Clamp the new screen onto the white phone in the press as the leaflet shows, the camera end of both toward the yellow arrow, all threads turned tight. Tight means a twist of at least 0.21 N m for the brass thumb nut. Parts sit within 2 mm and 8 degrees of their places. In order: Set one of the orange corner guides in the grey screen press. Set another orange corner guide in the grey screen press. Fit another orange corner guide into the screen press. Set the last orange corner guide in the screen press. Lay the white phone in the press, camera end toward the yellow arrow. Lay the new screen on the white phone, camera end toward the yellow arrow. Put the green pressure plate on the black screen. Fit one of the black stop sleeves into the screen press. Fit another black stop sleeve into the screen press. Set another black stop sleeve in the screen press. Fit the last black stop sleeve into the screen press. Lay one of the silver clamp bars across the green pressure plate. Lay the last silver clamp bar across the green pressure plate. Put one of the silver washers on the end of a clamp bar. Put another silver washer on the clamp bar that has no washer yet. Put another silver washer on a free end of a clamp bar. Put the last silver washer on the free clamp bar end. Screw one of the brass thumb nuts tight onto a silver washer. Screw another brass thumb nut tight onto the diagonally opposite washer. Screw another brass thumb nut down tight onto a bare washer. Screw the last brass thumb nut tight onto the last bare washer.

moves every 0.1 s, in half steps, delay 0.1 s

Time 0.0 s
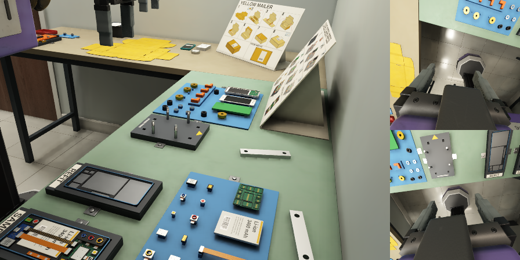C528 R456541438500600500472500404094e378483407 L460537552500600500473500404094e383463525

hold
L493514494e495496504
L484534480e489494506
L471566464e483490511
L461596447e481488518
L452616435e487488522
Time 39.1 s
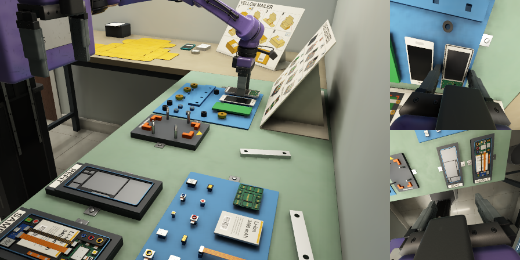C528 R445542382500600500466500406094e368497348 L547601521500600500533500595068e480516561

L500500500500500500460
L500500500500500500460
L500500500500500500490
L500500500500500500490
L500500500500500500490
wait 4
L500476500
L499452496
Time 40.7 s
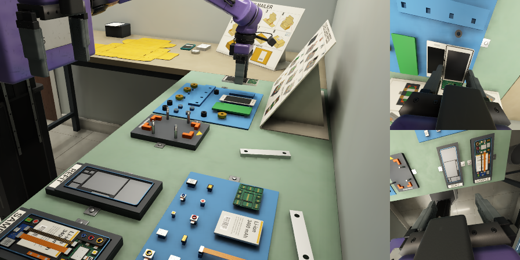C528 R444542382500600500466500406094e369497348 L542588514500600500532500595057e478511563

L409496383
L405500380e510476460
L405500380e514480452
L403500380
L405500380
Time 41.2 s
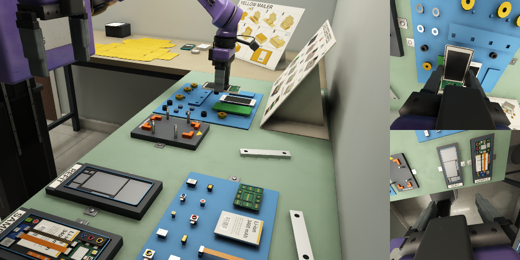C528 R444542382500600500466500406094e368497348 L523587489500600501533499595057e479505557

L405500380
L405500380
L403498380e508482409
L403498380e504486404
L407500385e499490402
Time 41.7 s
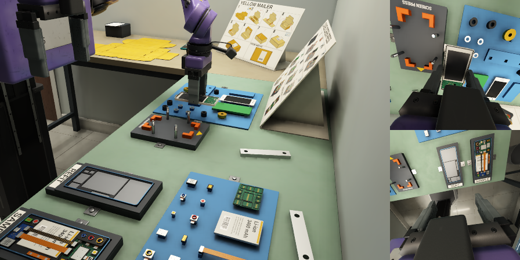C528 R444542382500600500466500406094e369497348 L503588463500600501532499595057e482499539

L414502391e496494403
L431510415
L455516442
L477514472
hold
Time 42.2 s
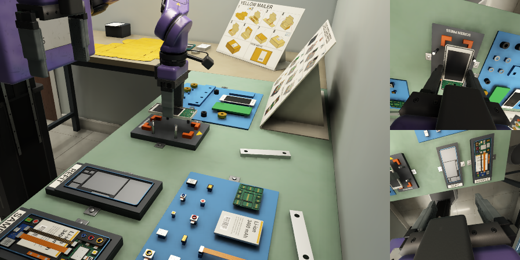C528 R444542382500600500466500406094e368497348 L488589445500600501533499595057e482498521

hold
L500500500
hold
hold
L500512500
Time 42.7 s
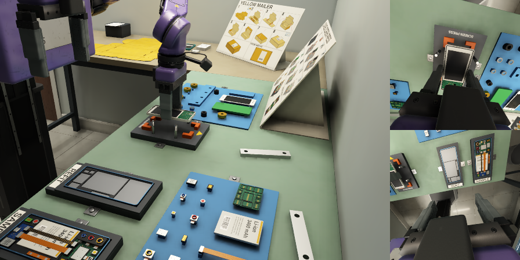C528 R444542382500600500466500406094e368497348 L487590444500600500533500595057e482499520

L500524500
L500536500
L500540500
L500534500
L500526500
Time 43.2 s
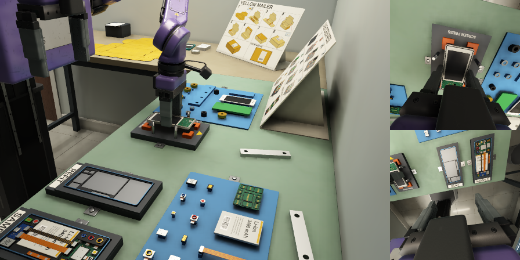C528 R444542382500600500466500406094e368497348 L487596444500600500533500595057e482501518

L500514500
hold
L498502501
hold
hold
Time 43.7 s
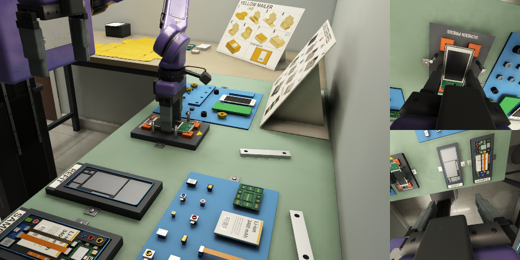C528 R444542382500600500466500406094e368497348 L487599444500600500533500595057e483503517

hold
hold
L500506500
L500512500
L500512500
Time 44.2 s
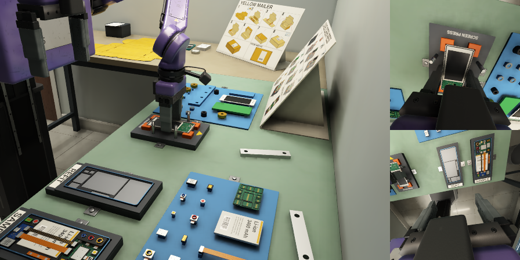C528 R444542382500600500466500406094e368497348 L487599444500600500533500595057e483503517

hold
hold
hold
L500500500500500500511
hold
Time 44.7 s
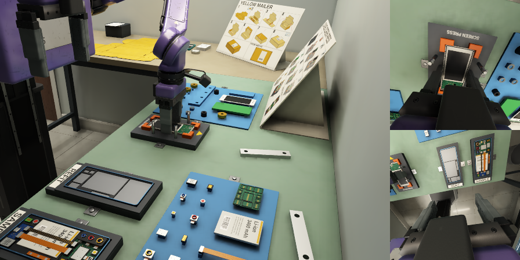C528 R444542382500600500466500406094e368497348 L487600444500600500533500595057e483504516

hold
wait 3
L501478502
L501454504
L512432515e495470532
L528428530500500500496
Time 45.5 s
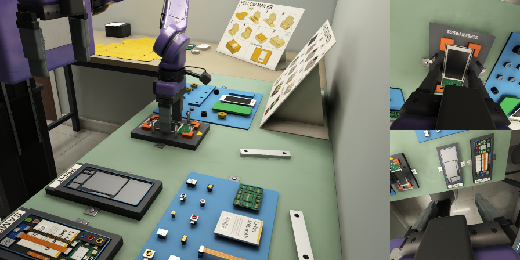C528 R445542382500600500466500406094e368497348 L487598444500600500533500595068e482502517

L554446559
L577470584
L594490601
L601496609500502500500e503520593
L602500611e501526592
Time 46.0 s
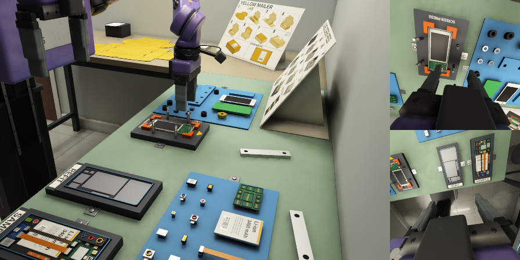C528 R444542382500600500466500406094e368497348 L499587456500600500533500595064e482498532

L600500612e497526582
L602500611e495524570
L602500611e494524562
L602500611e495528553
L599502610
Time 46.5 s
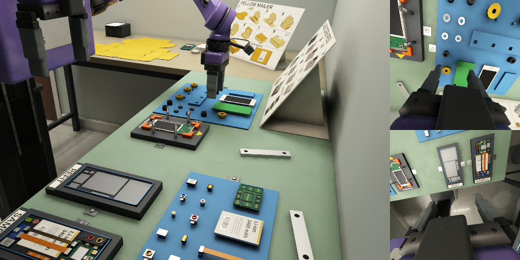C528 R444541382500600500466500406094e368497348 L520587480500600499534501594064e482504549

L591512600
L579524585
L554538559
L532546533
L514534514
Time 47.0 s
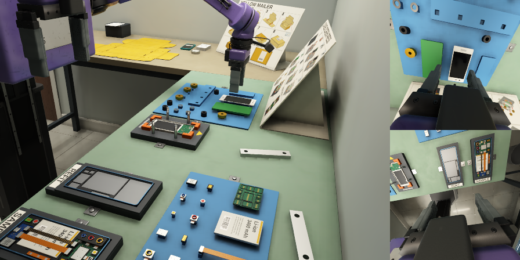C528 R444542382500600500466500406094e368497348 L539591500499600500533501594064e481510555

hold
L500506500
hold
hold
hold
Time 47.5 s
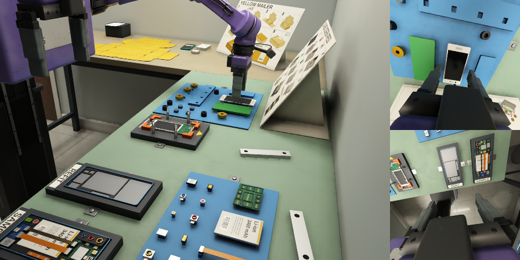C528 R444542382500600500466500406094e368497348 L540595501500600500533500594064e482512555

L500512500500502500500
L500526500
L500534500
L500532500
L500522500
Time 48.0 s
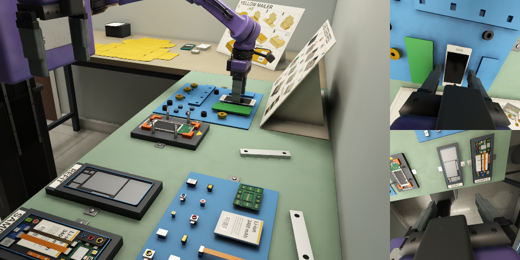C528 R444542382500600500466500406094e368497348 L540599501500600500534500594064e483513554

hold
hold
hold
L500500500500500500496
hold
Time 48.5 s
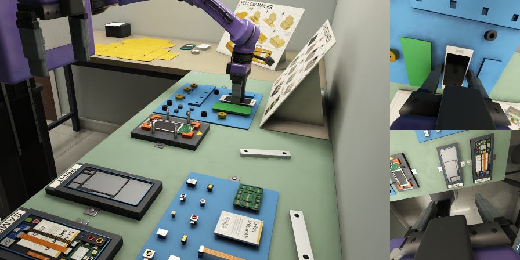C528 R444542382500600500466500406094e368497348 L540601501500600500534500594063e483514554

L500500500500500500496
hold
L500500500500500500496
hold
L500500500500500500496
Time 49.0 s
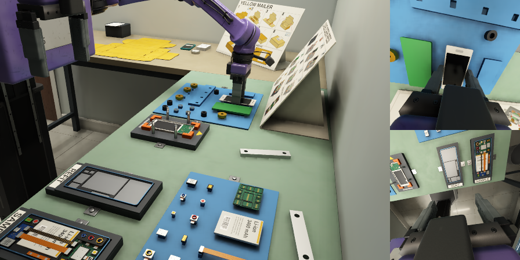C528 R444542382500600500466500406094e368497348 L540601501500600500534500594054e483514554

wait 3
L500474500
L497446499e492484514
L485424484
L465422464
L438442432
L413470405
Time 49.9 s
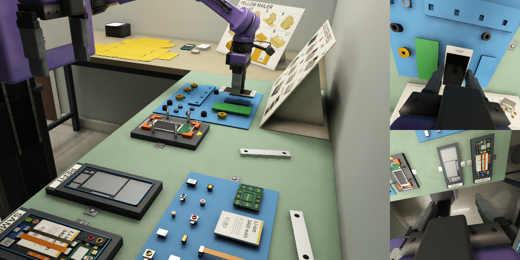C528 R445541382500600500466500406094e369497348 L538591499500600500534500594054e481510556

L396490388
L389498382500498500500e507472446
L388500380e508476437
L388500380e507478429
L389500382e505476417
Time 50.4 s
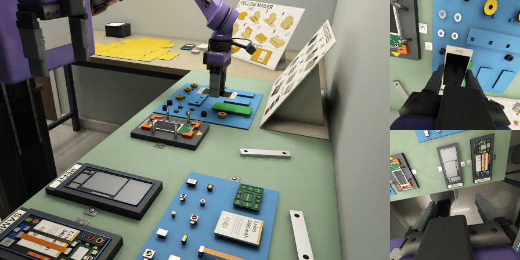C528 R444542382500600500466500406094e369497348 L518587477501600500534499594054e482503547

L389500382e501478408
L390500384e497480401
L394502390e493486402
L415508412
L442512438
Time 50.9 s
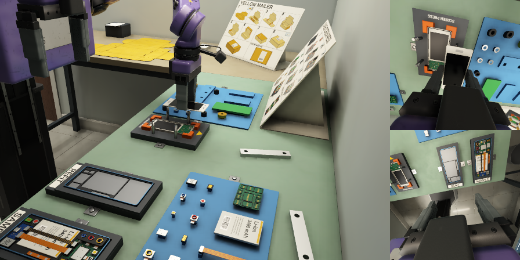C528 R444542382500600500466500406094e369497348 L495588452501600501533499594054e482498527

L470512466
hold
L497502497
hold
hold
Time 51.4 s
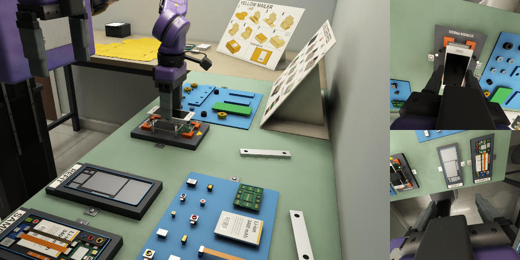C528 R445542382500600500466500406094e368497348 L487589444500600500533500594054e481498519

hold
L501512502
L501526502500498500500
L500540500
L500546500
L500542500
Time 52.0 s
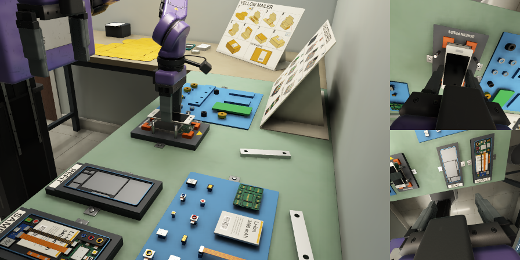C528 R444542382500600500466500406094e368497348 L487593444500600500533500594054e482500518

L500530500
L498518501
hold
hold
L500500500
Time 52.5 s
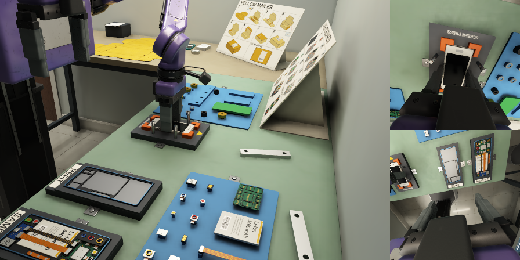C528 R444542382500600500466500406094e368497348 L487599444500600500533500595054e483503517

hold
hold
L500500500500500500511
hold
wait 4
L501474502
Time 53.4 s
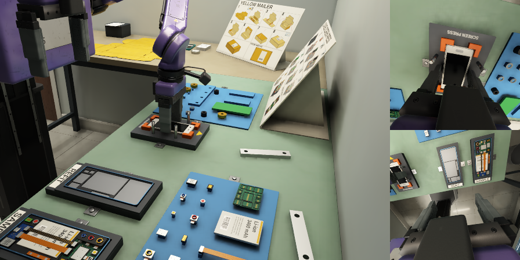C528 R444542382500600500466500406094e368497348 L487599444500600500533500595065e483503517

L506450504500500500503e496480519
L522434519e497476537
L545438541
L575458568
L598478589
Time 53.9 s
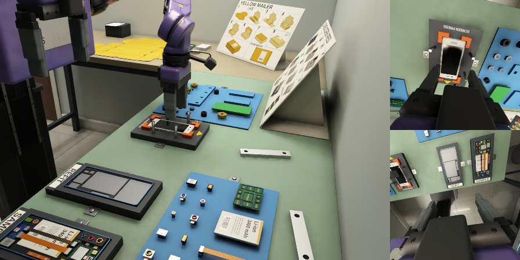C528 R444542382500600500466500406094e368497348 L492589448501600500533500595068e482499522

L611494601
L617500605e505524581
L617500605e504530573
L617502605e503532563
L607512596e501530549
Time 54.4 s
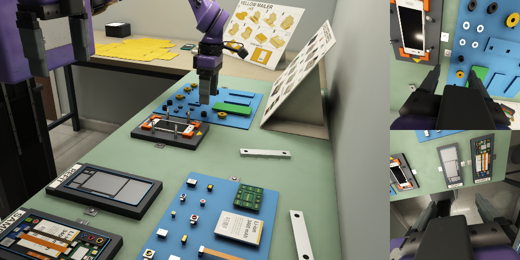C528 R444542382500600500466500406094e368497348 L515587469500600500533500594068e483502539

L592526585e504532533
L562538558e506532517
L534542532e507528506
L513532512
hold
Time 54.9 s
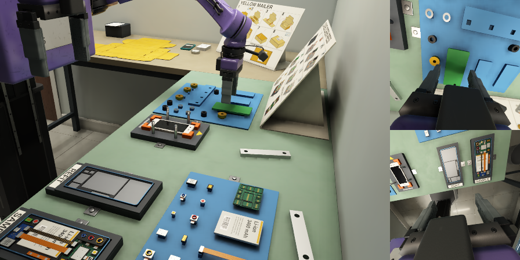C528 R445542382500600500466500406094e368497348 L530594483500600500533500595068e484508546

hold
hold
hold
L509514496
L519528493
L519536493
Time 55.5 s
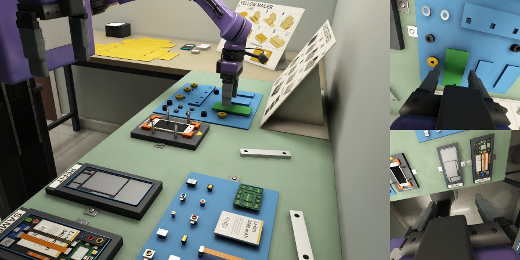C528 R444542382500600500466500406094e368497348 L531595483500600500533500595068e484510546

L513532495
L506522498
hold
hold
L500500500500500500460
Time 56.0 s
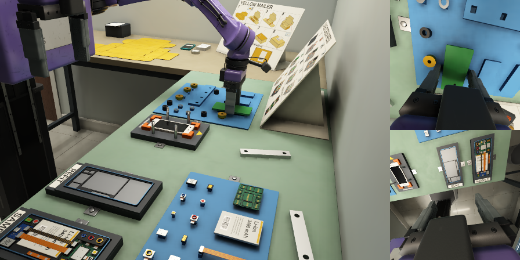C528 R445542382500600500466500406094e368497348 L533601482500600500533500595068e486513543

L500500500500500500460
L500500500500500500460
L500500500500500500490
L500500500500500500490
L500500500500500500490
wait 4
L500476500
L497450499
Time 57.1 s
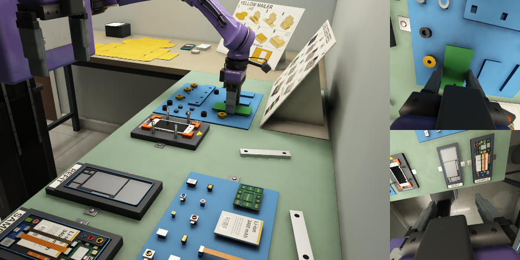C528 R444542382500600500466500406094e368497348 L533601482500600500533500595056e486513542

L485428489
L467422474e491460504
L435442448e492462490
L410468425e495468474
L391488409e497470458
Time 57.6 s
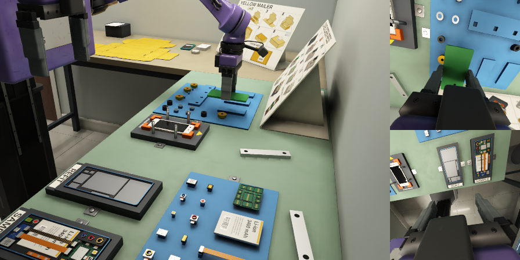C528 R444541382500600500466500406094e369497348 L527588476501600500533500595056e484506544

L382496403e497472448
L380498404e496474439
L378500405e495476429
L382502408e491476424
L389502411e490482423
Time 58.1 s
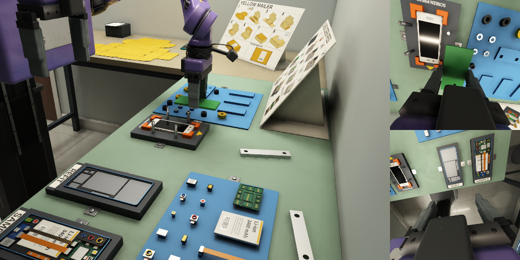C528 R444542382500600500466500406094e369497348 L502587456501600500533499595056e483500532

L412508431
L439512452
L467512476
hold
L497502497
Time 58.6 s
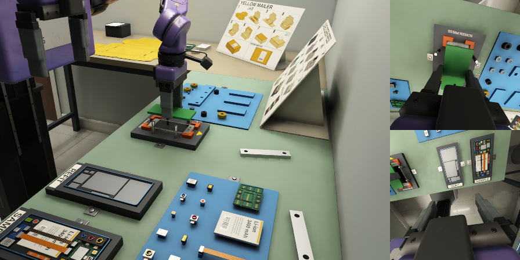C528 R444542382500600500466500406094e368497348 L487589444500600500532500595056e481498520

hold
hold
L500512500
L500526500
L501538502
L500542500
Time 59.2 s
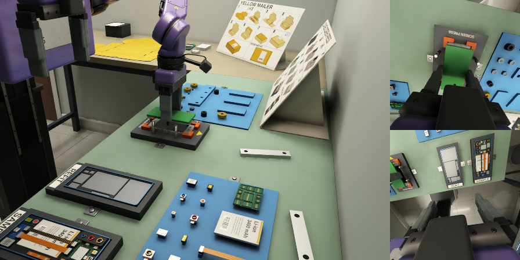C528 R444542382500600500466500406094e368497348 L487592444500600500533500595056e482499519

L500538500
L500528500
L500516500
hold
hold
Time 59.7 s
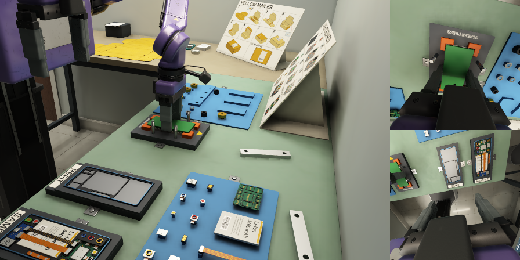C528 R444542382500600500466500406094e368497348 L487598444500600500533500595056e482502517

hold
L500500500500500500512
hold
hold
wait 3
L501478502
